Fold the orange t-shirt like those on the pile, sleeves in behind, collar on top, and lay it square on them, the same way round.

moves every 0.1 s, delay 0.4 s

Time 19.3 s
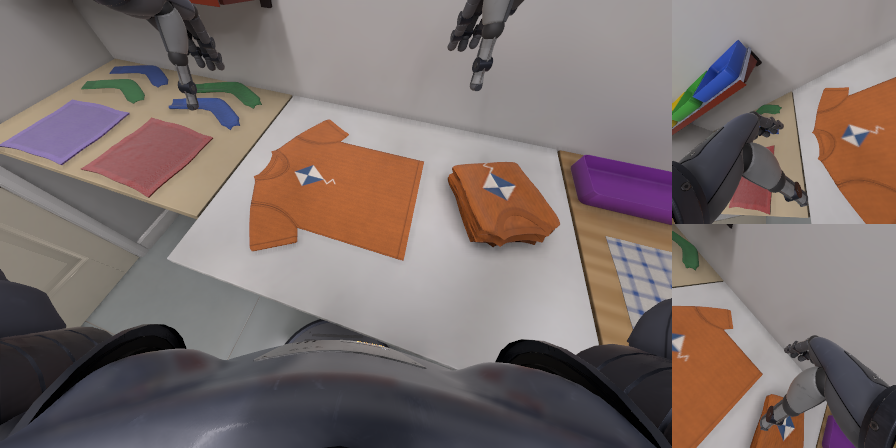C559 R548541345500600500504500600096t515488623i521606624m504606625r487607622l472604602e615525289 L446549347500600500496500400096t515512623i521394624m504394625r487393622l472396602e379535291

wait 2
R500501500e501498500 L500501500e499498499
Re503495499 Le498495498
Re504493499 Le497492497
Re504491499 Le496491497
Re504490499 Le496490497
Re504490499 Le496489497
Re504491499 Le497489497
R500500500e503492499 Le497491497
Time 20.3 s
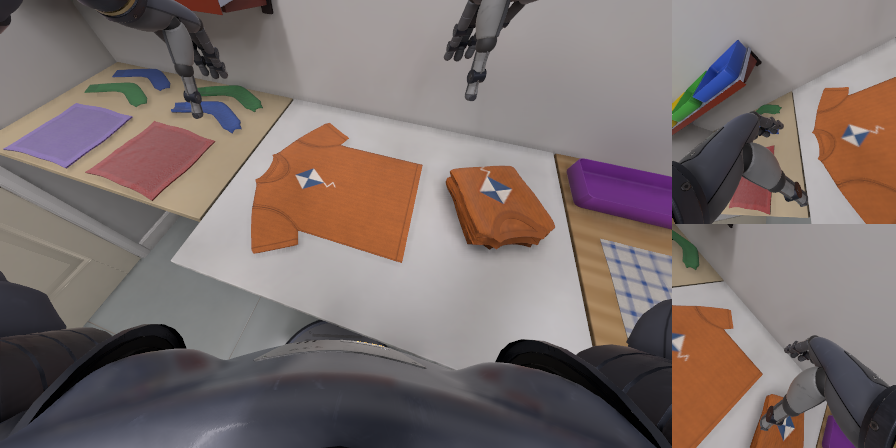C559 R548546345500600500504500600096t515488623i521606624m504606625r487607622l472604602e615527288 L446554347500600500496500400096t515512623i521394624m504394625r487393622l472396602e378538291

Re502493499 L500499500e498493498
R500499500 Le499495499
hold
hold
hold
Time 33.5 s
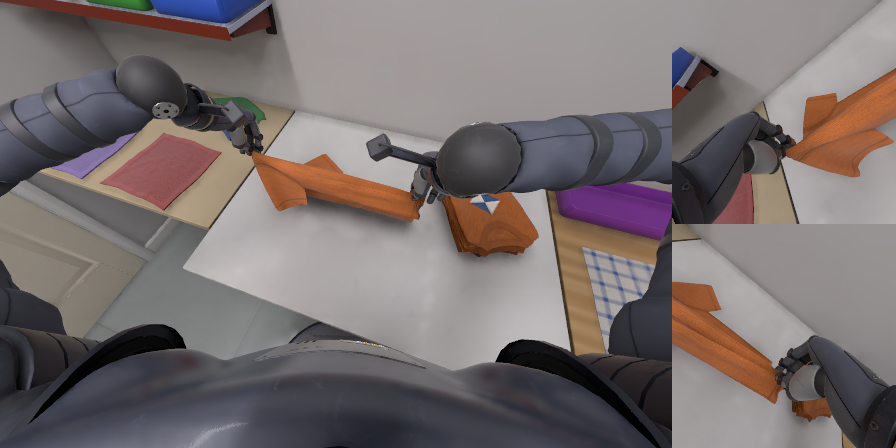C559 R540591319500600500533500594000t519548621i523560626m504554625r488549622l472551609e613541295 L451591350500600500467500406000t513441616i525445625m503447624r488450622l472448610e374552286

R507480509501494500500 L503480491500494500500
R508478510501493500500 L503478489500493500500
R509476511500493500500 L504476488500493500500
R510475512500493500500 L505475487500493500500
R510474514500492500500 L506474487500492500500
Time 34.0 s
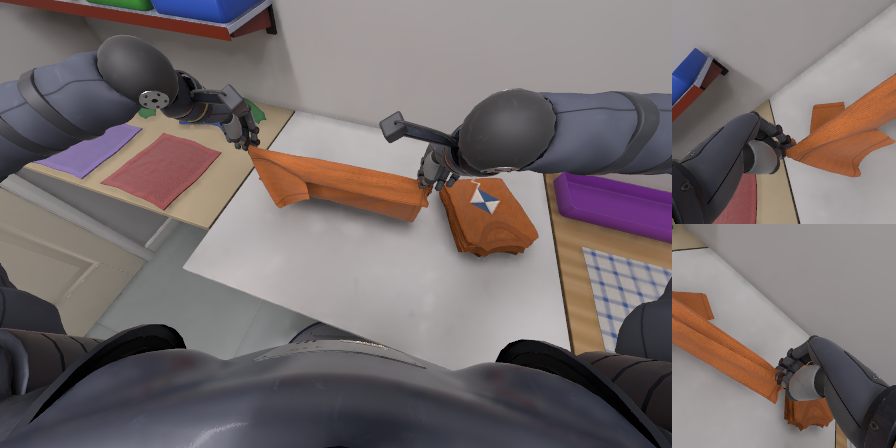C559 R543584323500600500526500596000t519548621i523560626m504554625r488549622l472551609e617539291 L452584347500600500474500404000t513441616i525445625m503447624r488450622l472448610e374549287

R510473515500491500500 L506473487499491500500e510482510
R510473516500491500500 L508473486499491500500e511481511
R510474516500491500500 L509473486500491501500e512481512
R510474517501491500500 L509474486500491501500e514480512
R510475517501490500500 L510475486500490500500
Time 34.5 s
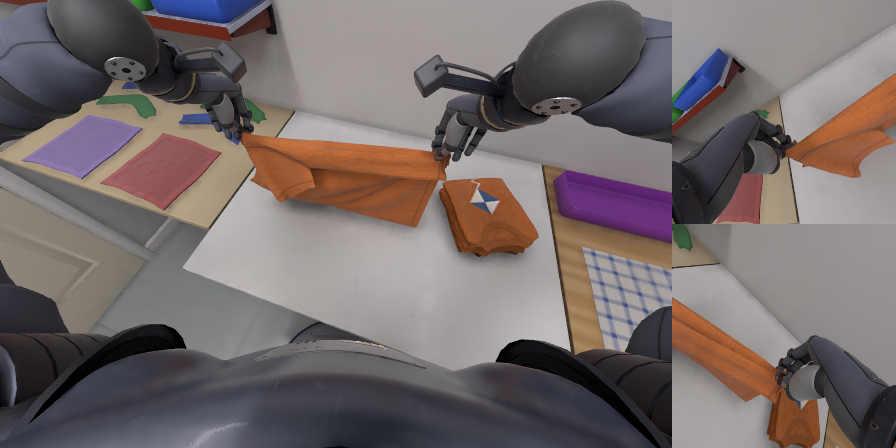C559 R547571329500600500513500599000t519548621i523560626m504554625r488549622l472551609e622536284 L454571341501600501487501401000t513441616i525445625m503447624r488450622l472448610e377544290

R510476517500490500500e501494496 L511477487499490500500e516475510
R509478517500491500500 L512478487499491500500e516469505
R509480517500491500500 L512480488500491500500e515467501
R508483517500491500500 L512482488500491500500e516469500
R507485517501492500500 L513485489500492500500e516470499
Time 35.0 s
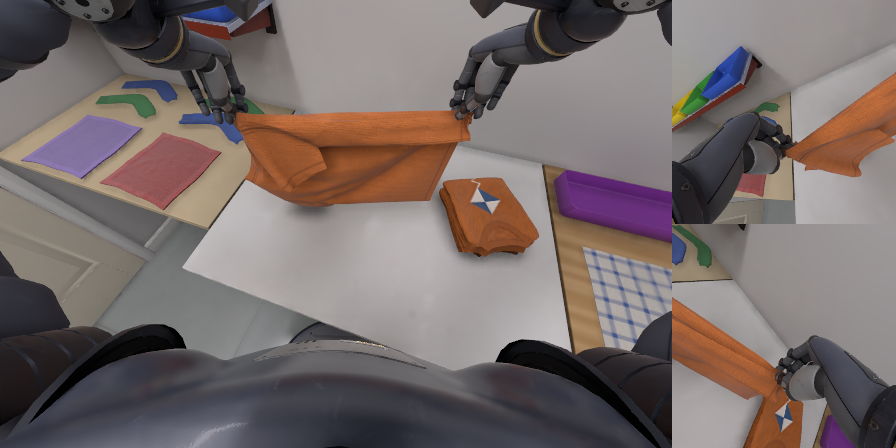C559 R553556338500600500495500600000t519548621i523560626m504554625r488549622l472551609e624534280 L459556333500600501505501400000t513441616i525445625m503447624r488450622l472448610e384533296

R506488516501492500500 L513488491500492500500e515471497
R506491514500492500500 L512491492500493500500e515474496
R505494513500493500500 L511494492500493500500e514479497
R505497513500494500500 L510496493500494500500e513482498
R504499511501495500500 L509498494500495500500e512485498
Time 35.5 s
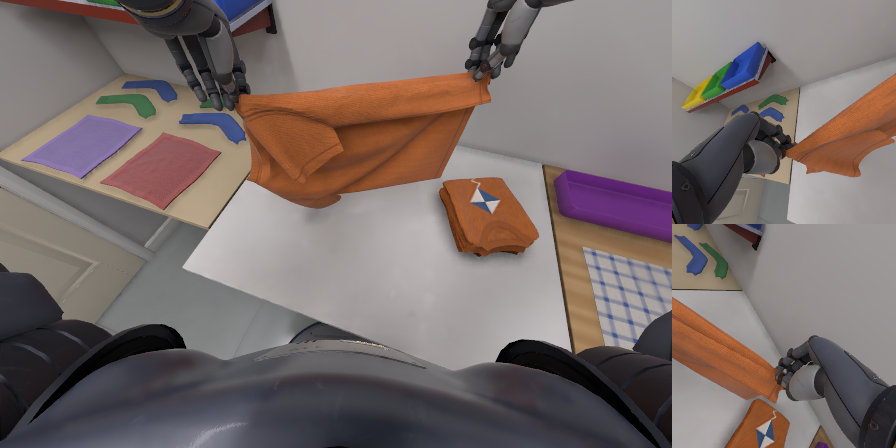C559 R558545348500600500477500597000t519549621i523560626m504554625r488549622l472551609e622531282 L466546327500600500523500403000t513441616i525445625m503447624r488450622l472448610e394513297

R503500510501496500500 L508500495500495500500e511487498
R502500508500496500500 L507500496500496500500e509488497
R502500506500497500500 L506500497500497500500e507489496
R501500504500498500500 L504500498e504491495
L502499499500499500500e502493495
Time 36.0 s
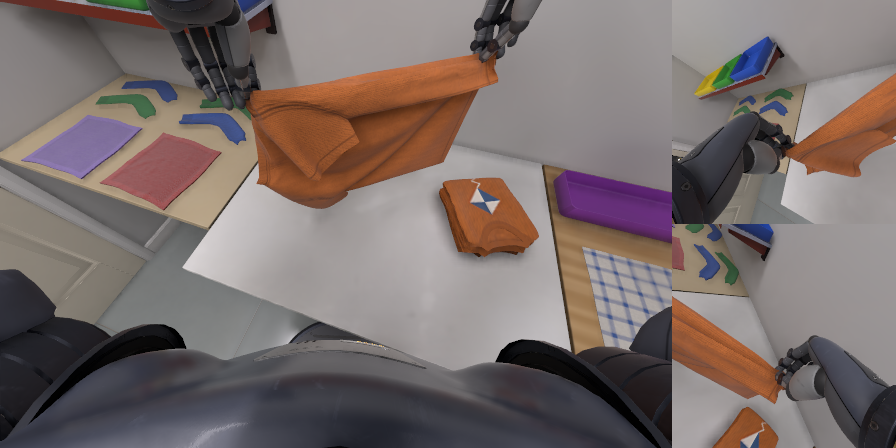C559 R560543354500600500467500594000t519549621i523560626m504554625r488549622l472551609e621532283 L471543323500600500533500406000t513441616i525445625m503447624r488450622l472448610e399505295

R500499500 L500499499e501496497
Le500498499
hold
L500500500
hold
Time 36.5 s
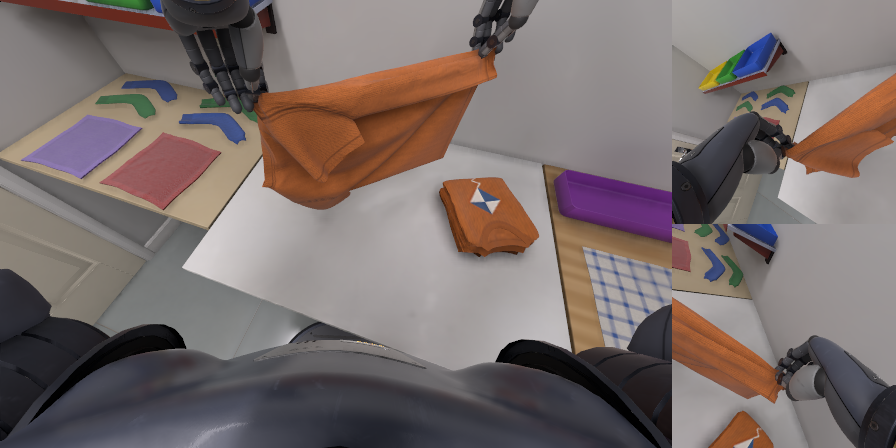C559 R561543357500600500462500593000t519549621i523560626m504554625r488549622l472551609e620532285 L474543322500600500538500407000t513441616i525445625m503447624r488450622l472448610e403500293

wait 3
R499502504 L498502503
R497505508 L496505507e496499496
R494507510 L495507510e496497493
R493508511 L494508512e495500496
R493509513 L493508513
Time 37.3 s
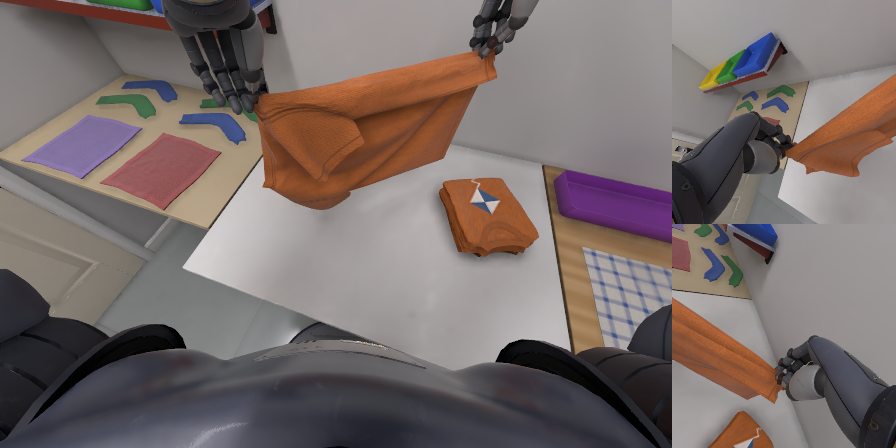C559 R561543357500600500462500593000t519549621i523560626m504554625r488549622l472551609e620532284 L474543322500600500538500407000t513441616i525445625m503447624r488450622l472448610e403499293

R493510514 L492509514
R492511516 L492511516
R492511517 L492513517
R491513518 L491513517
R491513519 L490513518
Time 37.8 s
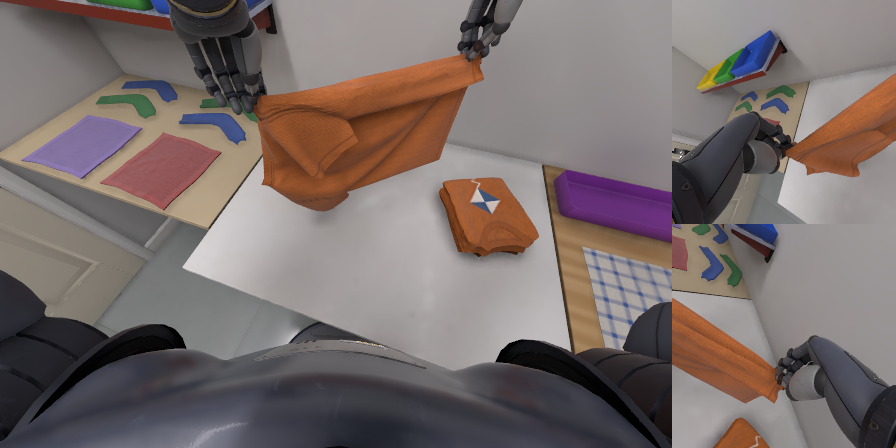C559 R558547363500600500462500593000t519549621i523560626m504554625r488549622l472551609e618533288 L471547327500600500538500407000t513441616i525445625m503447624r488450622l472448610e401500292

R490514519 L490514519
R489515520 L489515520
R489516521 L489515521
R489516521 L489516522e494510502
R489516522 L488517522
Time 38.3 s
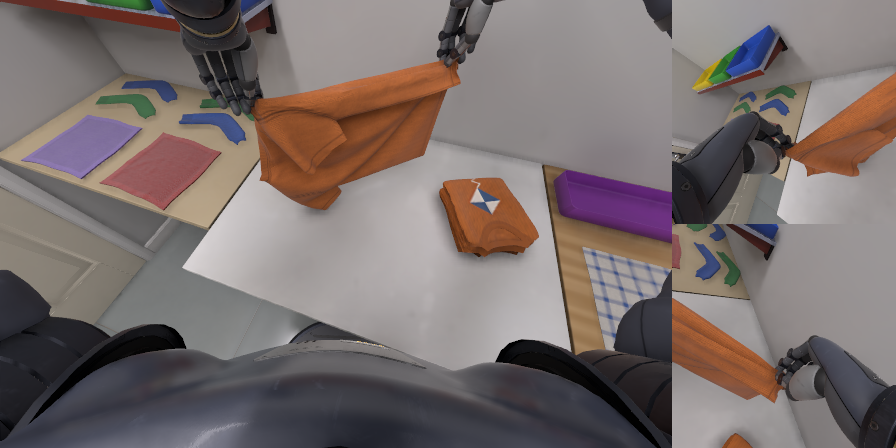C559 R554554372500600500462500593000t519549621i523560626m504554625r488549622l472551609e613535294 L467554336500600500538500407000t513441616i525445625m503447624r488450622l472448610e397506294

R488517522e483503514 L488516521
R488517521e483503512 L488517521e494517506
R488517521e483505512 L488517522
R489518521 L488518521
R489517521 L489517521
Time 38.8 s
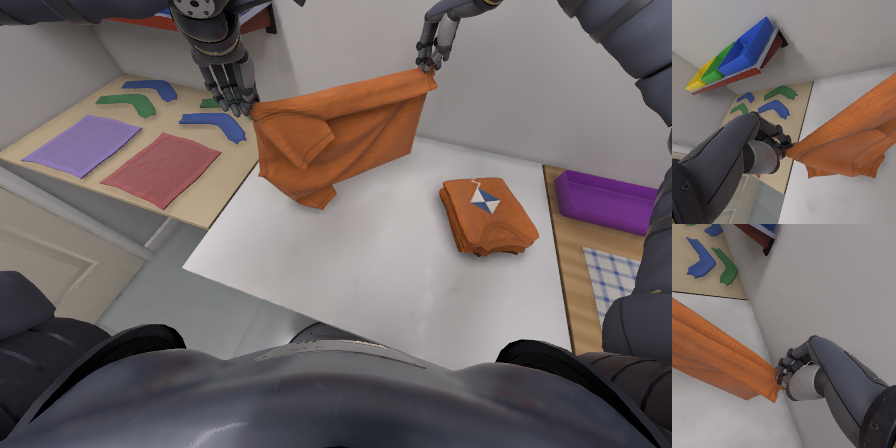C559 R548562384500600500462500593000t519549621i523560626m504554625r488549622l472551609e605538302 L461562348500600500538500407000t513441616i525445625m503447624r488450622l472448610e394512296

R489516520 L490517520
R489516520 L490516520
R490515519 L489515519
R491514519 L490514518
R491513518 L491513517
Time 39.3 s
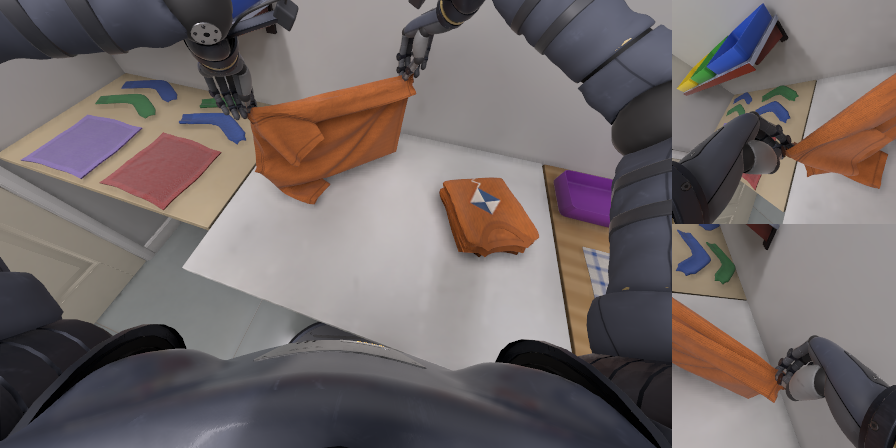C559 R542572395500600500462500593000t519549621i523560626m504554625r488549622l472551609e595541308 L455572359500600500538500407000t513441616i525445625m503447624r488450622l472448610e392520299

R491512517 L492512517
R492511515 L492511516e502503503
R493510514 L493511514
R494509513 L494509512
R494508512 L495508511
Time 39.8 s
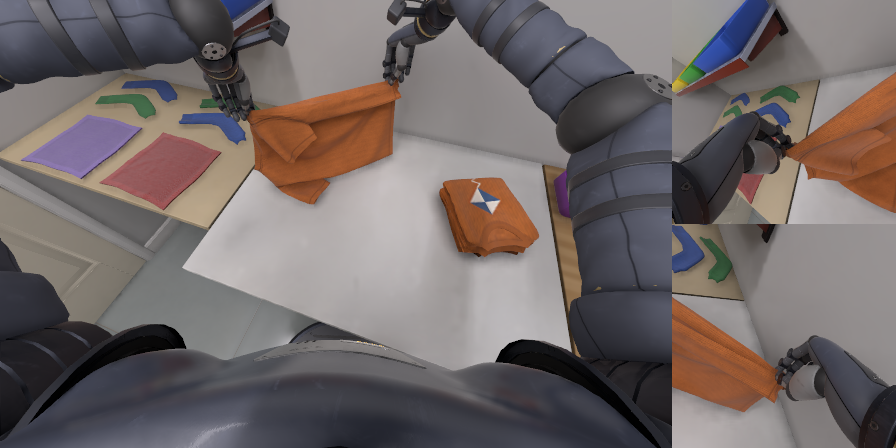C559 R536580406500600500462500593000t519549621i523560626m504554625r488549622l472551609e583545314 L449580370500600500538500408000t513441616i525445625m503447624r488450622l472448610e392525301

R495507510 L495506510
R496506508 L496505508
R498503505 L498503505
hold
hold
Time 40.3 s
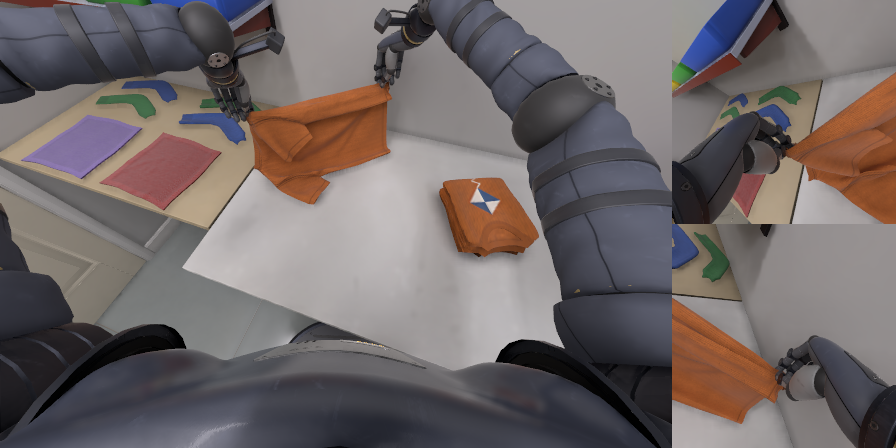C559 R533585413500600500462500593000t519549621i523560626m504554625r488549622l472551609e571547318 L446585377500600500538500407000t513441616i525445625m503447624r488450622l472448610e393528303

L500499499
hold
hold
hold
hold
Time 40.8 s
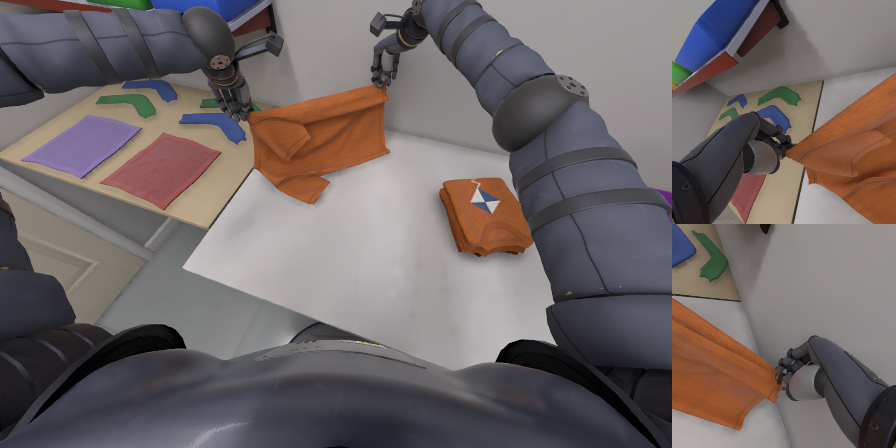C559 R531587416500600500462500593000t519549621i523560626m504554625r488549622l472551609e566547318 L445587380500600500538500407000t513441616i525445625m503447624r488450622l472448610e393529304

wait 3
R501502500503500501500 L500502499502500501500
R501505499506500503500 L500505499505500502500
R502508497508500504500 L502507498507500503500
R502509497510500504500e533510492 L502508497508500503500
R501509497511500505500 L501510496509500504500
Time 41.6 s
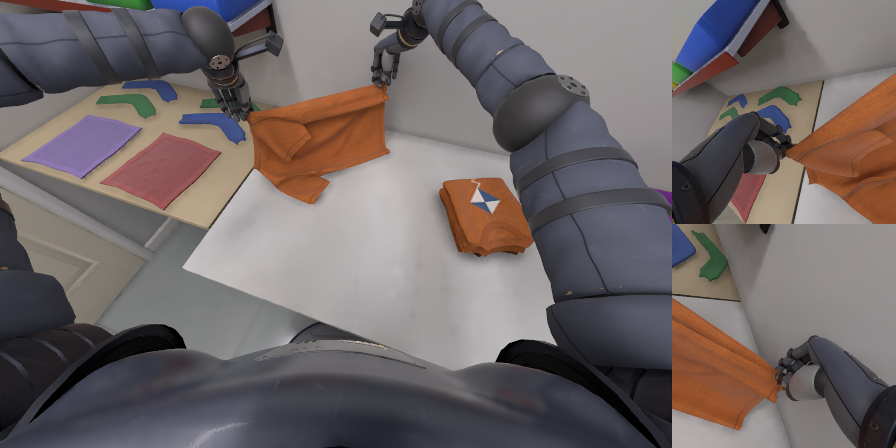C559 R531587416500600501462499593000t519549621i523560626m504554625r488549622l472551609e566547318 L445587380500600501538501408000t513441616i525445625m503447624r488450622l472448610e393529304

R501511496512499505500 L501511495510500504500
R501512495512499506500 L502511495510500504500
R502512495512500506500 L502511495510500504500
R502511495512500505500 L503510494510500504500e502504503
R502510495511500504500 L503509493509500504500
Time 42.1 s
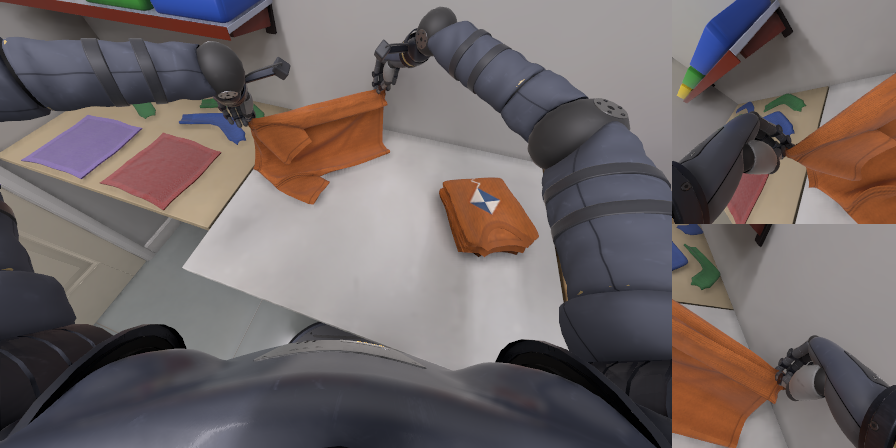C559 R532591415493598518463480591000t519549621i523559626m504554625r488549622l472551609e581552315 L445591379494599515537516409000t513441616i525445625m503447624r488450622l472448610e392531303

R502509495509500504500 L503508493508500503500
R502508496508500504500 L502508494507500503500
R501507497506500503500 L502506495505500502500
R502505497504500502500 L502505496504500502500
R501502498503500501500
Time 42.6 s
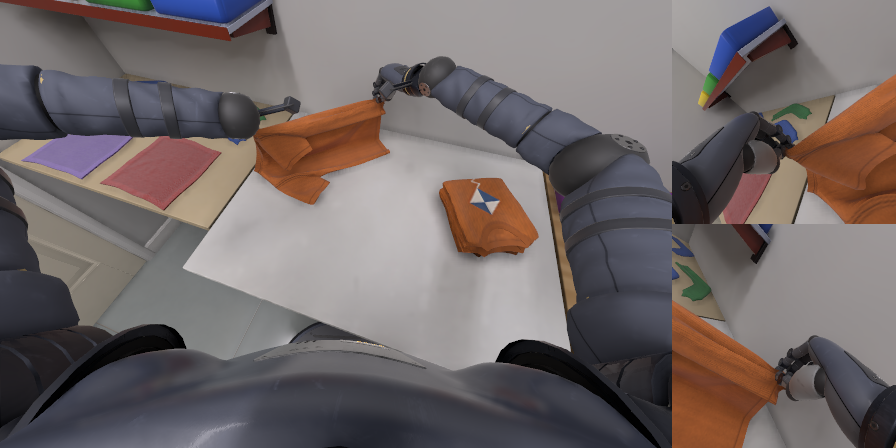C559 R532597414484591539465458584000t519549621i523559626m504554625r488549622l472551609e593561309 L446597377487594532536535413000t513441616i525445625m503447624r488450622l472448610e392534305

L500500499
hold
hold
hold
hold
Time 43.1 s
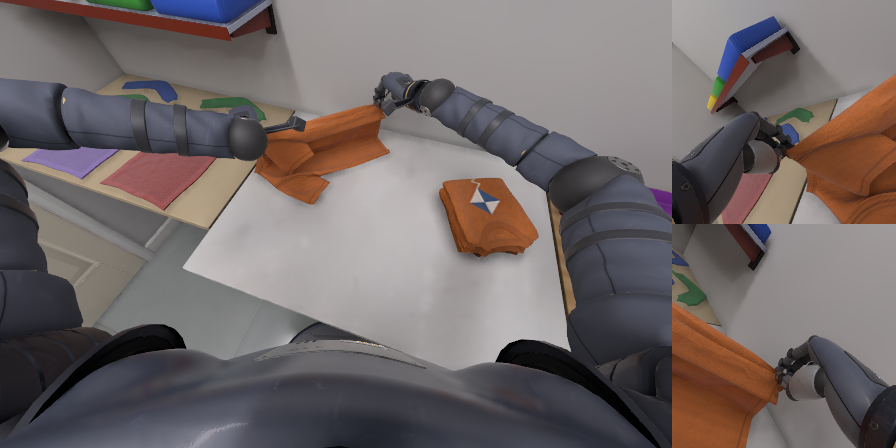C559 R533600412481586547467450580000t519549621i523559626m504554625r488549622l472551609e597568306 L447599375484590539534543416000t513441616i525445625m503447624r488450622l472448610e393537306

hold
hold
hold
hold
R501503497501500501500 L501502497501500500500
R502506494502500501500 L502505493
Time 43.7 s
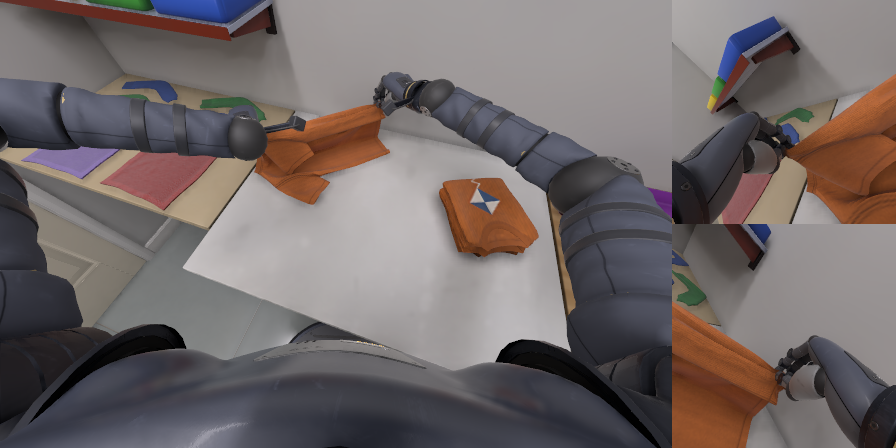C559 R533600412481586547467450580000t519549621i523559626m504554625r488549622l472551609e597568305 L447599375484591539534542416000t513441616i525445625m503447624r488450622l472448610e393536306

R504508491503500501500 L504507490502500501500
R505509490503500501500 L505508489502500501500
R505511488504500502500 L505510488503500501500e507504505
R505512487504500502500 L506512486503500501500
R506513485505500502500 L507512485503500501500
R507513485505500502500 L506512484502500501500
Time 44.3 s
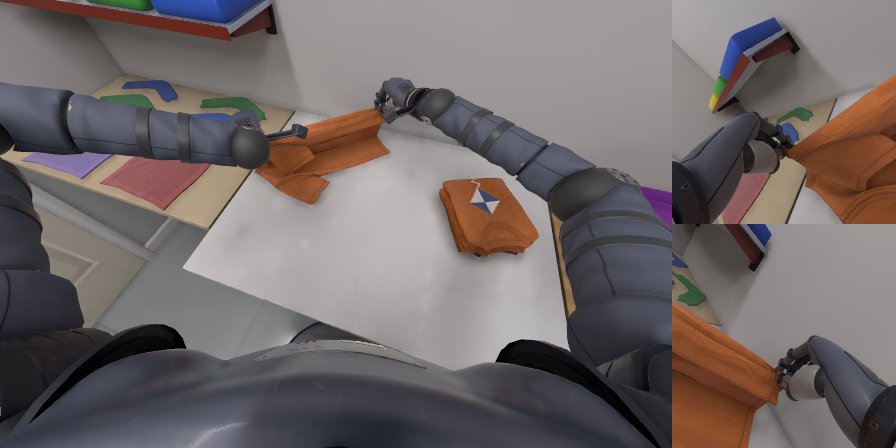C559 R534602410480585549468447578000t519549621i523559626m504554625r488549622l472551609e599571303 L448601372483590541534545417000t513441616i525445625m503447624r488450622l472448610e394538306

R506514484505500502500 L506512483502500501500
R507513485505500502500 L507512483502500501500
R507514484505500502500 L507512483502499501500
R506513485504500502500 L507512483502499501500e512509508
R506512486504500502500 L507511485502500501500
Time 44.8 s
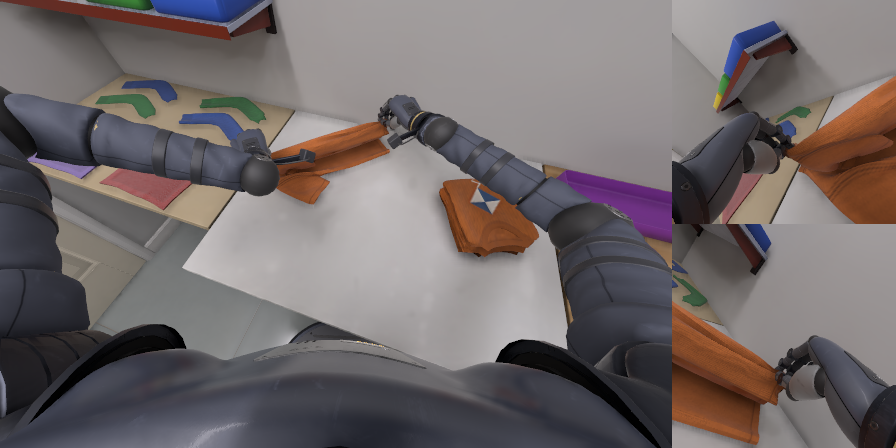C559 R537608403477580556470439574000t519549621i523559626m504553625r488549622l472551609e604582295 L451607365482587546533549419000t513441616i525445625m503447624r488450622l472448610e397541309

R506510487504500502500 L506511485502500501500
R505510487503500501500 L505509487
R504509489503500501500 L504508488501500501500
R504507491 L504506490
R503505493502500501500 L503505492
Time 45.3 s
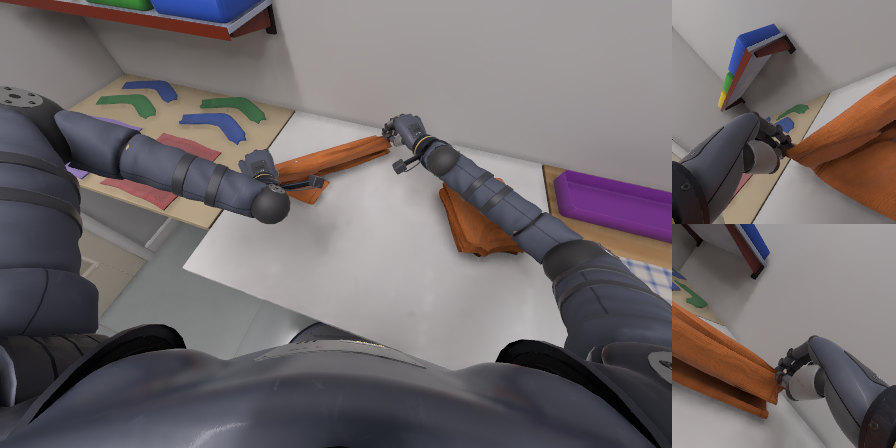C559 R540615395474574562472433568000t519549621i523559626m504553625r488549622l472551609e606595284 L455614356480585549533553422000t513441616i525445625m503447624r488450622l472448610e401547313

R502503496 L502502496
L501501498
hold
hold
hold
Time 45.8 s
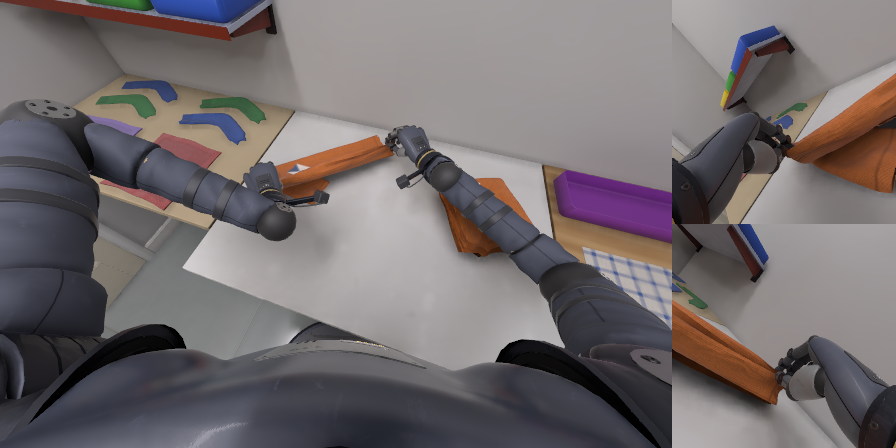C559 R542619390473571566473429565000t519549621i523559626m504553625r488549622l472551609e606602276 L457617351479584550532554423000t513441616i525445625m503447624r488450622l472448610e405552314

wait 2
R500503499499500499500 L500502498
R501506498 L501505496499500499500
R502508498498500499500 L502507495498500499500
R502509497 L503508494498500499500
R502509495498500499500 L503508493497500499500e504502502
R502510493497500499500 L503508492497500499500
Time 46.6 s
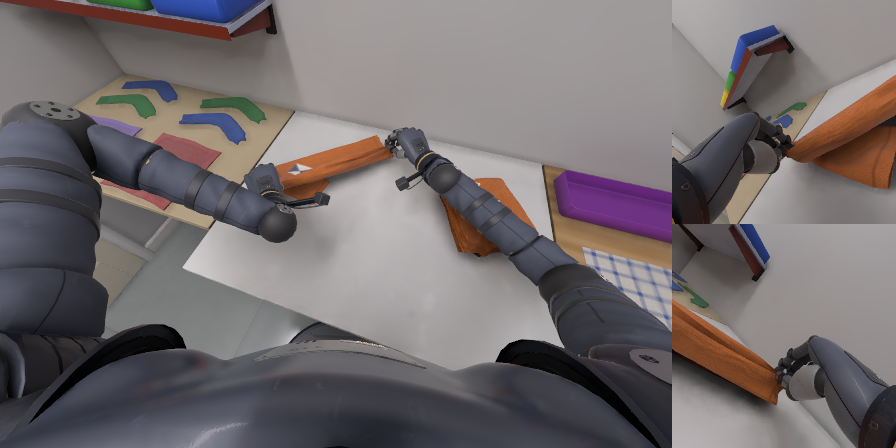C559 R542620389474571565473430566000t519549621i523559626m504553625r488549622l472551609e606602276 L457618350479584550532554422000t513441616i525445625m503447624r488450622l472448610e405552315

R503508492496500499500 L503507491497500499500
R504507491495500498500 L504508490497500498500
R504505490495500498500e512487499 L504507490497500498500
R505504488496500498500 L504507490497500499500
R505504488496500498500 L504507489497500499500
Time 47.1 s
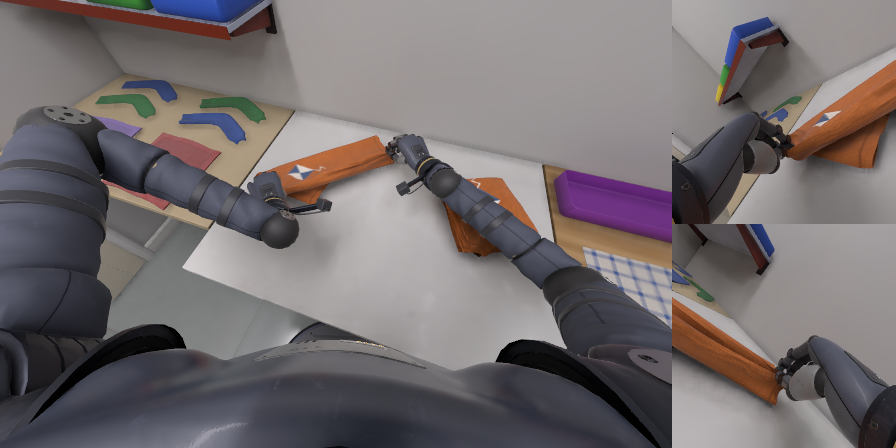C559 R543625387475574562472433569000t519549621i523559626m504554625r488549622l472551609e607602274 L458622346481587546533550420000t513441616i525445625m503447624r488450622l472448610e407554315

R505504487495500498500 L505506489497500499500
R505503488495500498500 L504505490497500499500
R505503489496500498500 L504505490497500499500
R504503490496499499500 L504505490498500499500
R504502490496500499500 L504504491498500499500
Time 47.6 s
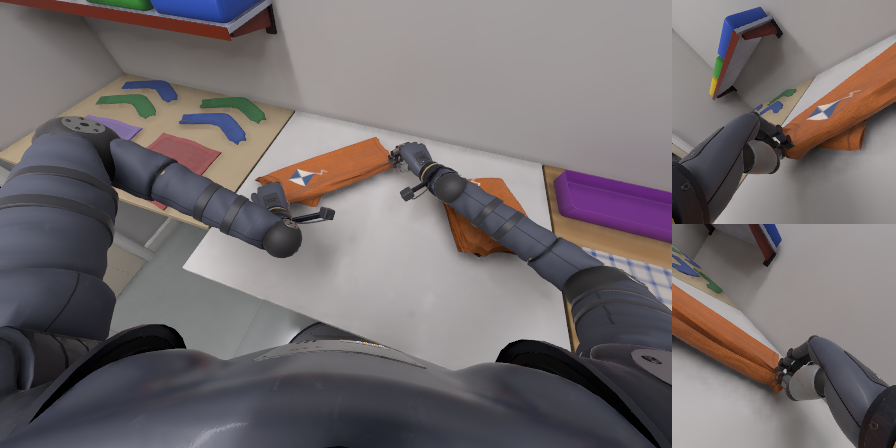C559 R546628381478580555470440574000t519549621i523559626m504554625r488549622l472551609e612597273 L461626341483590541534544417000t513441616i525445625m503447624r488450622l472448610e408558315

R504502491497500499500 L503503492498500499500
R504502492497500499500 L502503493498500499500e503501501
R503501493498500499500 L502502494
R502501495498500499500 L502501495499500500500
R501501497
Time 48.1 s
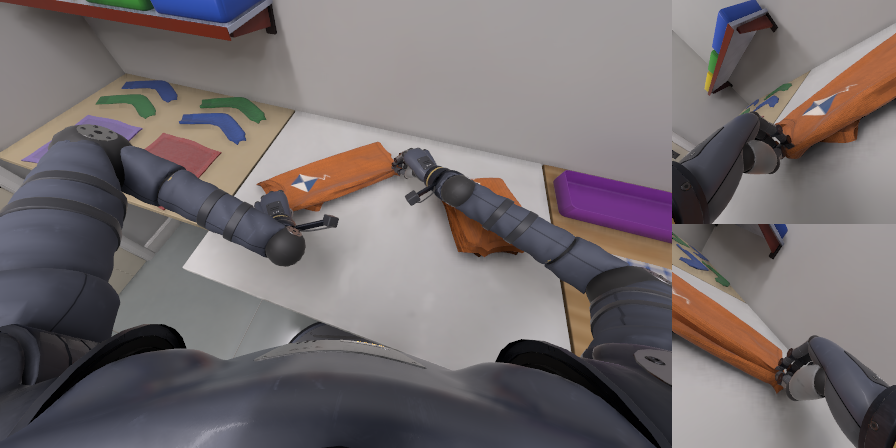C559 R548630375480585549468447579000t519549621i523559626m504554625r488549622l472551609e617593271 L463629335485592537535540415000t513441616i525445625m503447624r488450622l472448610e409561316

hold
hold
L500500500
hold
R500498501 L500499501
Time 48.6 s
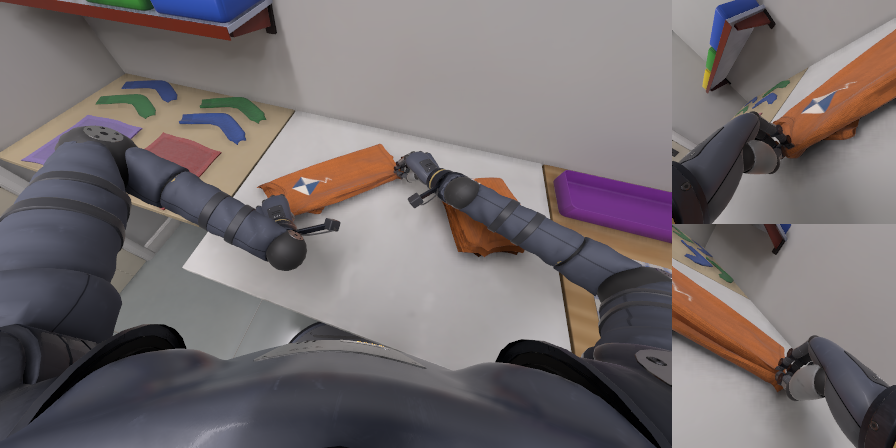C559 R549630372481587546467450580000t519549621i523559626m504554625r488549622l472551609e619590270 L464630333485593535535538415000t513441616i525445625m503447624r488450622l472448610e410562316

R499495503 L498496503
R498492506501500500500 L497492506501500500500
R496490508 L497490508502500501500
R496489509 L496489509503500501500
R496487510501500500500 L495487510503500501500
R496486510 L495485511503500501500e496487499
R495484511 L495484512503500501500e495485499
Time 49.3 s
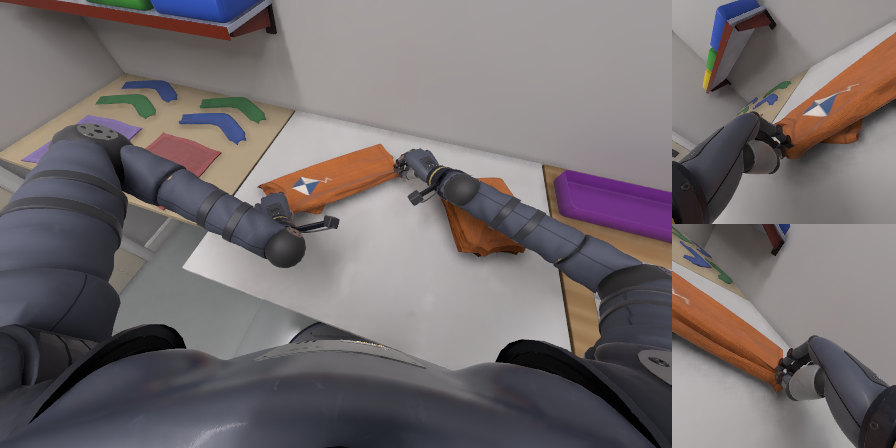C559 R549629373481586547467450580000t519549621i523559626m504554625r488549622l472551609e619590271 L463628334485592535535538415000t513441616i525445625m503447624r488450622l472448610e409561316

R495483512501500501500 L495483513504500502500e494486499
R494482513 L494482514504500502500e494486498
R494481514501500500500 L493481514504500502500e493486497
R494479515501500500500e497495508 L493480515505500502500e493485497
R494479515501500501500e495489515 L494479516505500502500e494485497
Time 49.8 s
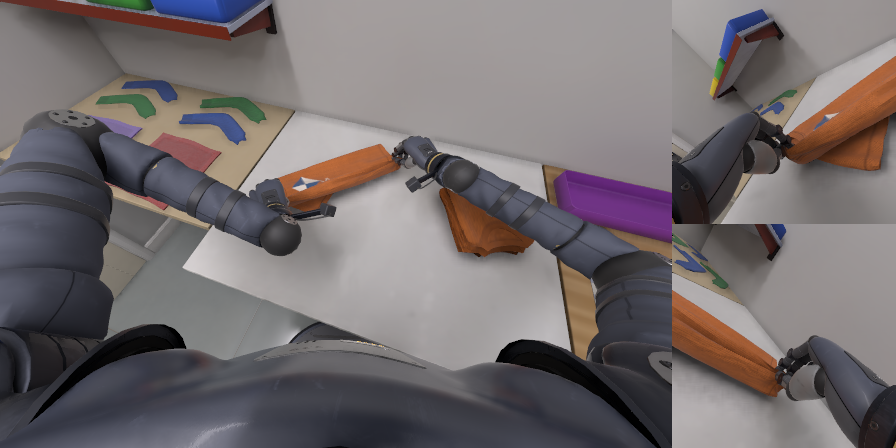C559 R547622379481586548467449579000t519549621i523559626m504554625r488549622l472551609e617587276 L461621340484590540534543417000t513441616i525445625m503447624r488450622l472448610e407555315

R494478516 L493478516505500502500e494484496
R494476516502500500500 L493476516506500502500
R493476515 L493476516506500502500
R493476515 L493476516506500502500
R493477516501500501500 L493477516505500502500
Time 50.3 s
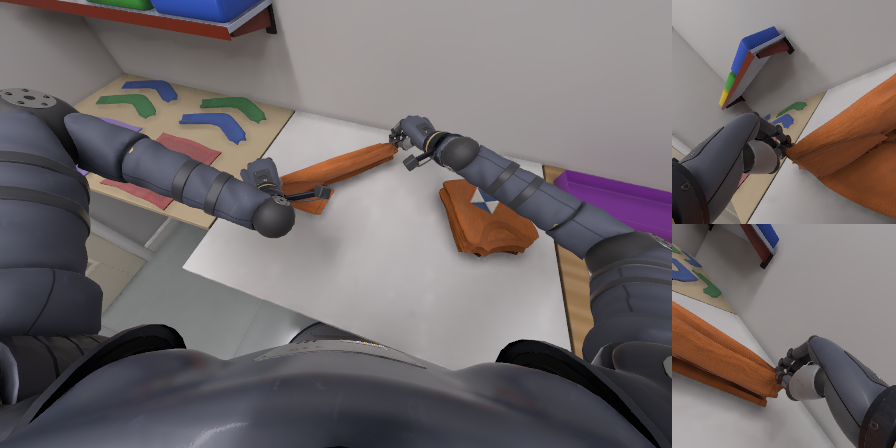C559 R544611386479585549468447578000t519549621i523559626m504554625r488549622l472551609e615583284 L458610349480586547533551421000t513441616i525445625m503447624r488450622l472448610e404547314

R493480516 L493480517505500502500
R493483516501500500500 L493483517505500502500e497487496
R493485517502500500500 L492485517504500502500e498489496
R494487517 L493488518504500501500
R494489516 L492490518504500501500
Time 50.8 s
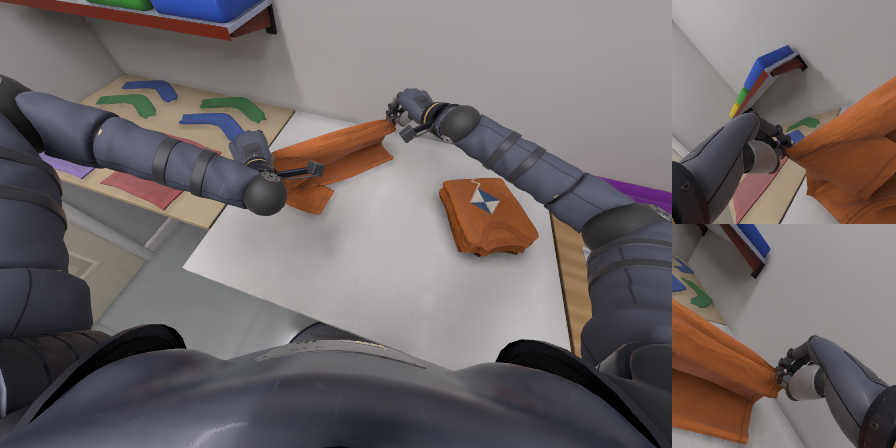C559 R540599395479584551468445577000t519549621i523559626m504554625r488549622l472551609e611576292 L454598358477580556530560426000t513441616i525445625m503447624r488450622l472448610e400540311

R493491515 L493491517503500501500
R494493515501501501500 L493492516503500501500
R494493514 L493494515503500501500
R495495513 L494495514502500501500e498495498
R495495512 L494496513502500501500
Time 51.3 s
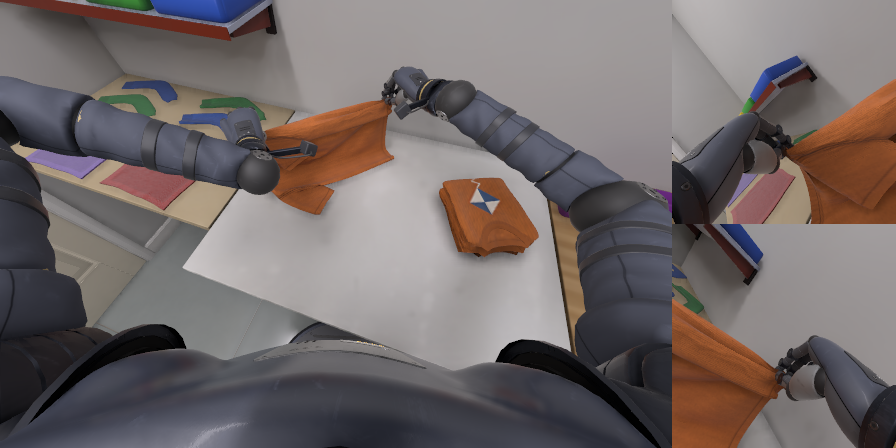C559 R536591405479583552468444576000t519549621i523559626m504554625r488549622l472551609e604571300 L449589369475574562528567431000t513441616i525445625m503447624r488450622l472448610e397536308

R495496511 L495497512
R496497509 L495498510
R497498507 L497498508501500500500
hold
hold
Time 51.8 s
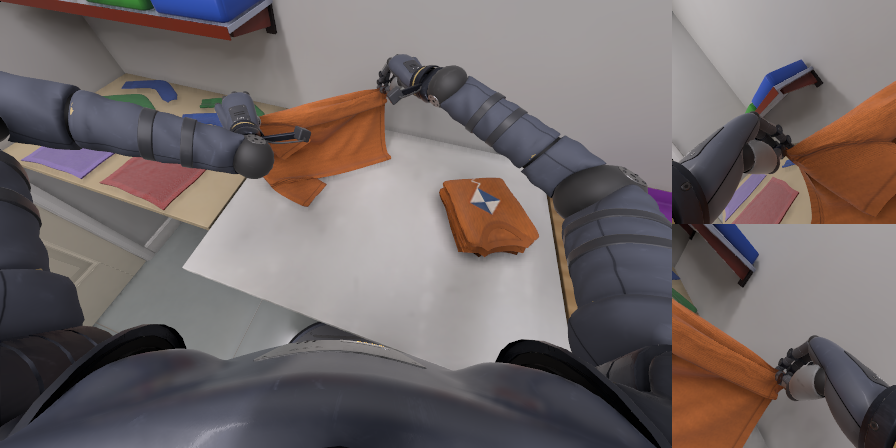C559 R533588412478582553469443576000t519549621i523559626m504554625r488549622l472551609e599570304 L446587376474571565527570434000t513441616i525445625m503447624r488450622l472448610e396534308

hold
hold
R500500500
hold
hold
